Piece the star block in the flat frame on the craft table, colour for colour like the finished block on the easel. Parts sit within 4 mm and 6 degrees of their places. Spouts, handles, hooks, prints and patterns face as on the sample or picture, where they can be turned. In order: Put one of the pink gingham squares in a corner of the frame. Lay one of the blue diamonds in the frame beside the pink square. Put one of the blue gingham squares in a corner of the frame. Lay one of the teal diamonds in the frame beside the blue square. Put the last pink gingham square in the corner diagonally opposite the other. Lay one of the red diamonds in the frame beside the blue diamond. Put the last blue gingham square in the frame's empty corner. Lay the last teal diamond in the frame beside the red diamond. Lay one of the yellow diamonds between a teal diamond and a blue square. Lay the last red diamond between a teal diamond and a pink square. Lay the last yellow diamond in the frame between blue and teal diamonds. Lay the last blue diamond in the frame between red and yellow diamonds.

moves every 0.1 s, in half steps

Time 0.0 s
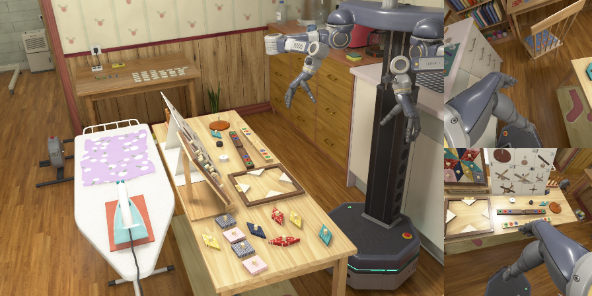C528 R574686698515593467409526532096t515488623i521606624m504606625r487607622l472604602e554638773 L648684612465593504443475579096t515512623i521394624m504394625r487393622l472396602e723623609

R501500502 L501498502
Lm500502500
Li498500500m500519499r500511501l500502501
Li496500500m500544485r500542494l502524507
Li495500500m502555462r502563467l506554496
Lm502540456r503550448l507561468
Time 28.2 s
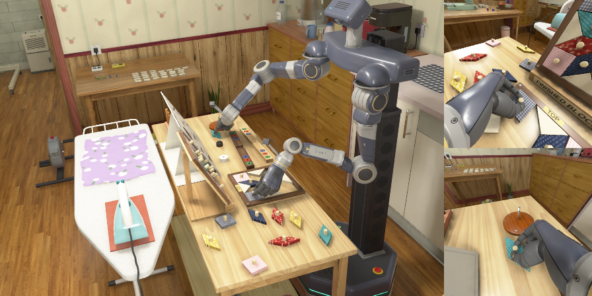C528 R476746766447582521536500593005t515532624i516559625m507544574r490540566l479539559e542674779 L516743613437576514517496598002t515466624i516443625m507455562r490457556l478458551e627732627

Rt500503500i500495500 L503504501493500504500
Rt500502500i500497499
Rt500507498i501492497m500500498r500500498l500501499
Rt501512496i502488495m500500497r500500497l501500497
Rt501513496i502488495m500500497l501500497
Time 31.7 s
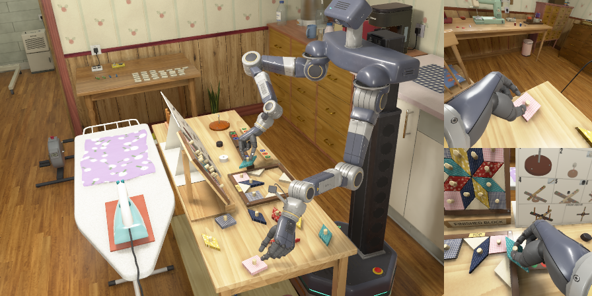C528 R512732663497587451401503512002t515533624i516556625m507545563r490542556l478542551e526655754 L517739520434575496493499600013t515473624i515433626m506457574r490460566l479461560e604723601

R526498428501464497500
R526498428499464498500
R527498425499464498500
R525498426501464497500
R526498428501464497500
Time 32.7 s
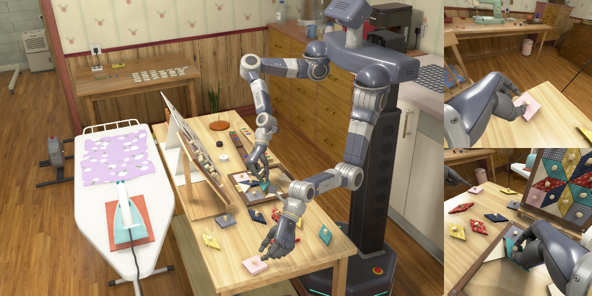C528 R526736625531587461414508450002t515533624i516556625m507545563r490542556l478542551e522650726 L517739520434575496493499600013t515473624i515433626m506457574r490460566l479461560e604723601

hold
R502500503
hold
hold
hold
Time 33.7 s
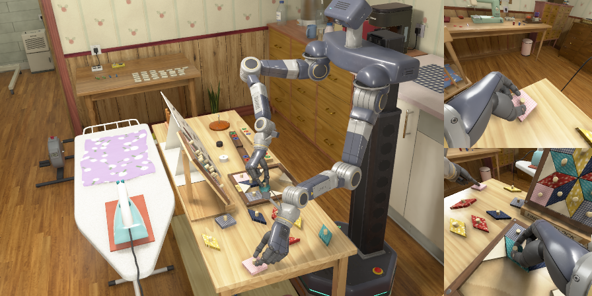C528 R526740624532587462416508446002t515533624i516556625m507545563r490542556l478542551e522652724 L511745520434575496493500600012t515472624i515434626m506457574r490460566l479461560e602722601

R502504492 L492508502
R502504495497500502500 Lt500495500i501506500
R500510500495500503500 L501498502t500496500i501506500
R501514506489500501500 Lt500496500i501506500
R503514510480500502500 L501498502t500499499i500502499
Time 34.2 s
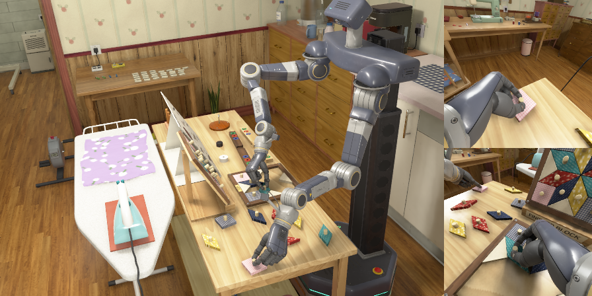C528 R526743623531585457416503446003t515533624i516556625m507545563r490542556l478542551e522660726 L510746520434575496493500600003t515467625i516442626m506457574r490460566l479461560e601721601

R503510510482500501500 Lt501494498i501507497m500500499r500500499l500500499
R501502506491500500500 Lt501489496i502511495m500500497r500500497l500500497
R501500502 Lt501485496i502514495l501500497
Lm500500497r500500497
Lm500500497r500500497l501499498
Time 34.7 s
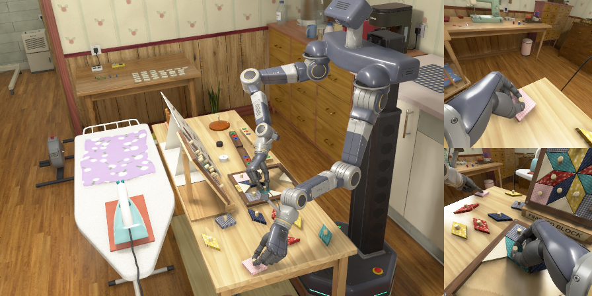C528 R526744624530582452416499446002t515533624i516556625m507545563r490542556l478542551e523669733 L510746520434575496493500600001t515466624i516443625m506456571r490460563l479461556e601721601

Lm500500497l501500498
Rt501513496i502487495r500501500 Lm500500497r500500497l500500498
Rt501506498i501494498 L501482502t501487495m500500497r500500497l500500498
R501502502t500499500i500501500r500499500 L501460502
Rt500498500i500502500r500499500 L509442520501500502500m500500497r500499497l500499498
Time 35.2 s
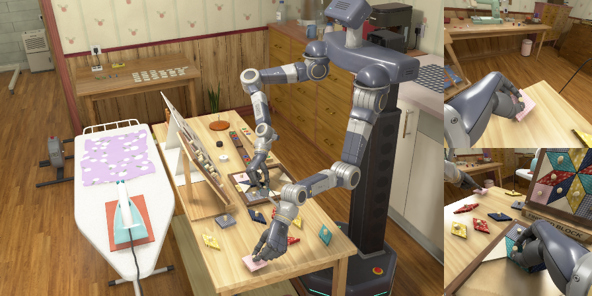C528 R526744624530582452416499446004t516531624i516557625m507545563r490542556l478542551e523669733 L511740520434575495493500600001t515466624i516443625m506456567r490460559l479460553e601721600

R501500502t500498500i500503500 L519436546501504502500
R502484503t500497500i500504500 L529450571501506502500m500500497
R499462507500502500500i499506500m500500502r500499502l500499501 L535474590502506503500m500499498r499499499l500499499
R488452527500510500500t500492500i499511500m500498504r500500503l500498504 L538492600502506503500
R472452555500520500500t500484500i499517500m500499503r500499503l500499503 L538498600502506503500
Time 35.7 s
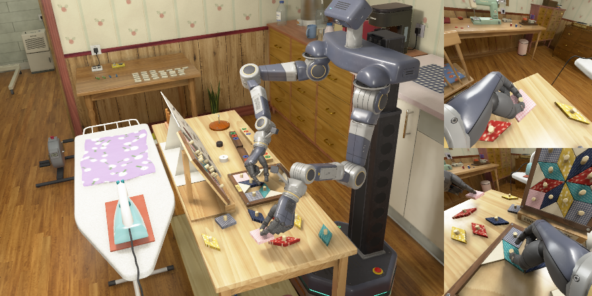C528 R523736628528582450413499451015t515525624i515567625m507544566r490541559l478540553e522664736 L519732542432573499498499600002t515466624i516443625m506455563r490458556l478459551e609727611

R459462578500526500500t500488500m500498505r500499507l501499505 L538500600501506502500m500500499r500498499
R454474588500528500500m499500506l501499504 L537500601501506502500
R452482589500528500500m499500506l500500503 L538500600502506503500
R455484590499528498500m500501504r500500502l500500502 L540500599502506503500
R459486590500528500500l500500502 L538502600502506503500
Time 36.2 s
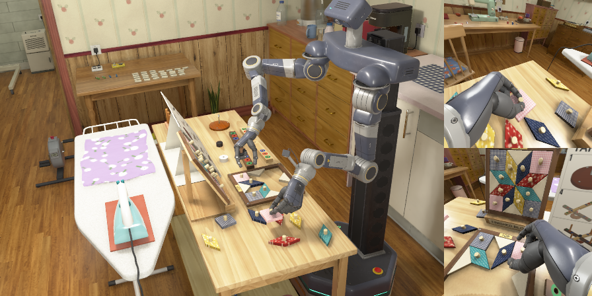C528 R510730652514582444403500476031t515515624i515578625m506543573r490540565l478540558e527661758 L530732569430571504503498600002t515466624i516443625m506455563r490457556l478459551e626732627

R464486591500528500500m500500501 L539502597502506503500
R471484595500528500500 L539500597501506502500
R477484598500528500500 L539500597501506502500
R482484598500528500500 L539500597502506503500
R485484598500528500500 L538500596502506503500
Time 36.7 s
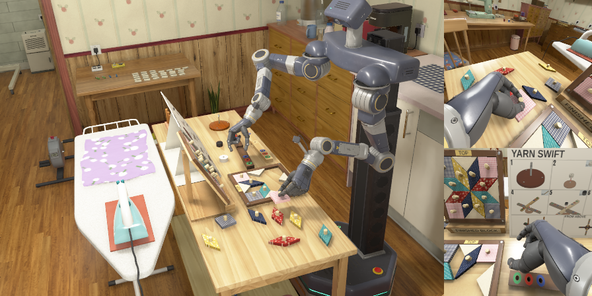C528 R502726679498582442400500503031t515515624i515578625m506543574r490540566l478539559e540660779 L541732597429570508508497600002t515466624i516443625m506455563r490457556l478459551e647728640

R487486595500528500500 L538500596502506503500
R490488588502526499500 L538502596502506503500
R492488571500520500500 L538506591501506502500
R494490554500512500500 L534512584501506502500
R495494532502506499500 L527520563502506503500
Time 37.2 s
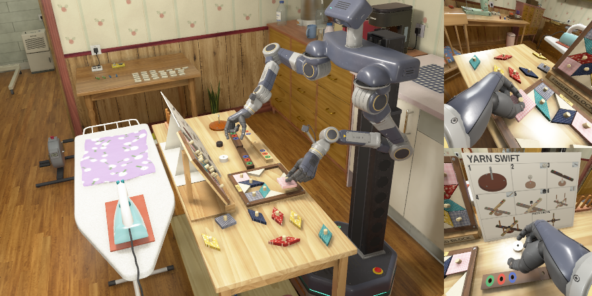C528 R499723700487582444402500522031t515515624i515578625m506543574r490540566l478539559e555657792 L551734622427568512513496599002t515466624i516443625m506455563r490457556l478459551e667719645

L516530537
L507526517
hold
hold
hold
hold
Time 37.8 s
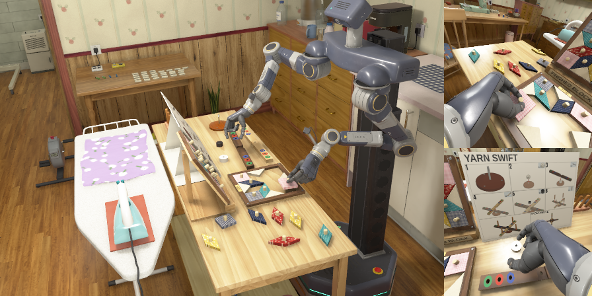C528 R499723700488582444402500522031t515515624i515578625m506543574r490540566l478539559e555655792 L552738625427567513514496599002t515466624i516443625m506455563r490457556l478459551e671715646

L503500498
L503506498500496500500
L505512497500492500500
L505512497
L507508496
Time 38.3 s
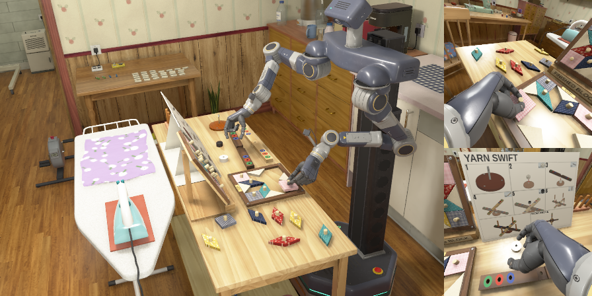C528 R499723700488582444402500522031t515515624i515578625m506543574r490540566l478539559e555655792 L553740625427567511511496599002t515466624i516443625m506455563r490457556l478459551e671715647

L509506495
L508506498
L503510498498500497500
L500512500496500493500
L498512501492500486500
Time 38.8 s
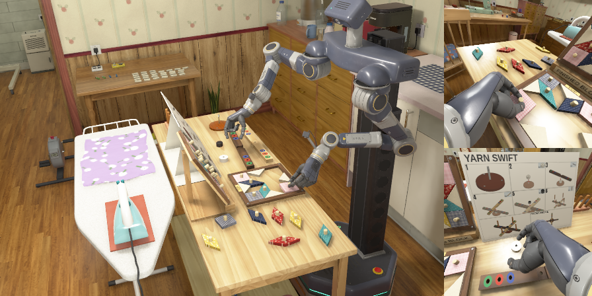C528 R499723700488582444402500522031t515515624i515578625m506543574r490540566l478539559e555655792 L553743625429570509511498599002t515466624i516443625m506455563r490457556l478459551e671715647

L497508502490500483500
L500504500494500490500
L502500499
hold
hold
Li502513495
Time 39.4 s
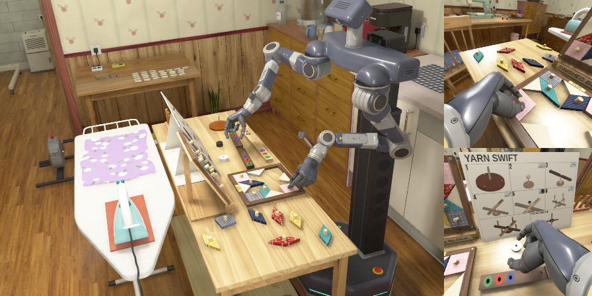C528 R499723700488582444402500522031t515515624i515578625m506543574r490540566l478539559e555655792 L553744625434575507511501599002t515466624i516443625m506455563r490457556l478459551e667718647

L502500499t501494498i501506498
Lt500501500i500499500
Lt500502500i500498500
Lt500503500i500497500
L502486499t500503500i499497500
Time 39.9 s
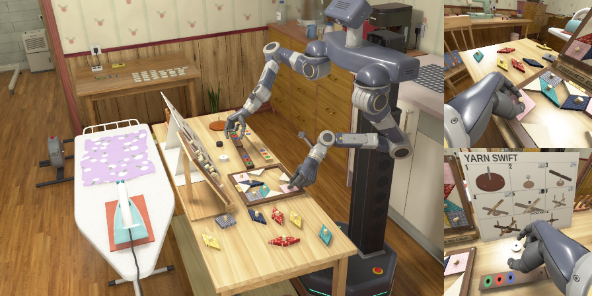C528 R499723700488582444402500522031t515515624i515578625m506543574r490540566l478539559e555655792 L553744625434575507511501599006t515469624i516440625m506455563r490457556l478459551e667718647

L500466496t500505500i499494500m500501503r500502502l500501502
L492458474500496500500t500503500m500500504r500501504l500501503
L483460441499492498500i500496500m500503506r500503504l501503504
L474472418501488497500m500501507r500501505l501501505
L474488409502488499500m500500504r500500504
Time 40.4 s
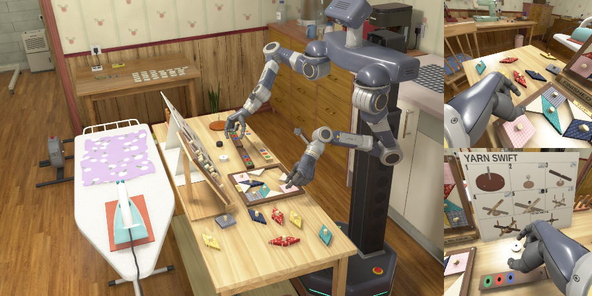C528 R499723700488582444402500522031t515515624i515578625m506543574r490540566l478539559e555655792 L549735613435576503505501600012t515472624i515434625m506458569r490460561l479461556e657724645

L479496406500488500500m500499504r500500504l500500503
L487498404500488500500r500501503
L495500402500488500500r500500502l500500502
L501498401499486498500m500499502r500500502
L507498402499486498500r500500501
